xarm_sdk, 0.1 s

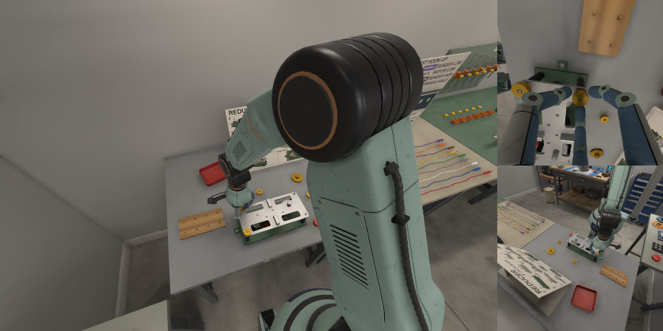R 384 172 86, -1 0 -100, 97 -23 -1, 31, tips 0 -23 146, 20 12 147, -20 12 146. Base. Camera 46 197 715, 65 -11 -76, -17 -99 0
arm.set_servo_cartesian([384.4, 171.9, 86.3, -179.4, 0.3, 76.5])
arm.set_gripper_position(184)
arm.move_thumb(0.0, -22.9, 146.2)
arm.move_index(20.2, 12.2, 146.9)
arm.move_middle(-20.3, 12.0, 146.3)
base.move(0.0, 0.0, 0.0)

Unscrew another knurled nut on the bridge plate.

arm.set_servo_cartesian([384.3, 171.9, 86.3, -179.5, 0.8, 47.1])
arm.set_gripper_position(182)
arm.move_thumb(0.0, -22.8, 145.9)
arm.move_index(20.1, 12.2, 146.9)
arm.move_middle(-20.4, 12.0, 146.3)
base.move(-0.2, 0.0, 0.0)
